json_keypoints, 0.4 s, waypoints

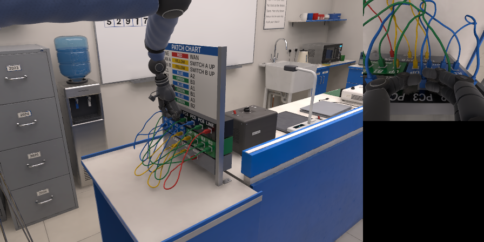R 861 -46 1043, 29 3 -96, 4 100 4, 4, tips 0 -16 159, 15 6 160, -15 15 160. Base. Camera 182 -1051 1464, 55 76 -34, 80 -59 -2
{"arm": {"points": [826.5, -48.8, 1157.8, 860.3, -57.9, 1042.4, 861.4, -33.7, 1043.3], "thumb": [0.0, -16.2, 158.7], "index": [15.2, 6.3, 160.0], "middle": [-15.2, 15.0, 160.5]}, "base": [0.0, 0.0, 0.000]}

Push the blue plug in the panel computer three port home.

{"arm": {"points": [838.9, -49.6, 1157.8, 872.6, -56.4, 1042.4, 873.5, -36.4, 1043.2], "thumb": [0.0, 4.8, 144.7], "index": [15.2, -9.4, 149.0], "middle": [-15.2, -5.0, 149.6]}}
